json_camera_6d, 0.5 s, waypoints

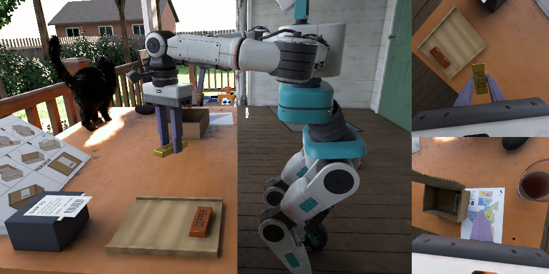R -32 -241 1437, -16 99 3, 15 -1 99, 0. L -92 24 746, 5 94 35, -77 -19 61, 37. Base. Camera 413, -5 -94 -35
{"right": {"position": [-0.032, -0.241, 1.437], "rotation": [-0.975, -0.161, 0.150, 0.153, -0.008, 0.988], "gripper": 0.000}, "left": {"position": [-0.092, 0.024, 0.746], "rotation": [-0.635, 0.294, -0.714, -0.771, -0.186, 0.609], "gripper": 0.037}, "base": [0.000, 0.000, 0.000]}

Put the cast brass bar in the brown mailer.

{"right": {"position": [-0.032, -0.241, 1.437], "rotation": [-0.975, -0.162, 0.150, 0.153, -0.007, 0.988], "gripper": 0.000}, "left": {"position": [-0.104, -0.049, 0.938], "rotation": [-0.963, 0.136, -0.234, -0.266, -0.328, 0.906], "gripper": 0.000}, "base": [0.000, 0.000, 0.000]}
